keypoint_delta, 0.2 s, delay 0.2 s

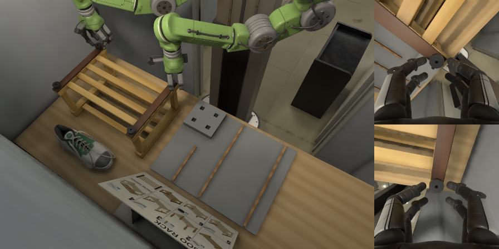R -409 808 872, 0 100 0, -93 0 38, 40, tips 18 -28 147, 18 28 147, -18 27 146, -18 -27 147. L -77 808 648, 0 100 0, -8 0 100, 40, tips 19 28 146, 18 -28 147, -18 -27 146, -18 27 146. Base. Camera 1024, -4 87 49, 100 4 0

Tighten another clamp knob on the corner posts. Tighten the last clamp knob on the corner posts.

R488501501505500543494499454t500500500i500500500m500500500r500499500 L494500511457500484541500515t500500500i500500500m500499500r500500500 B500500500
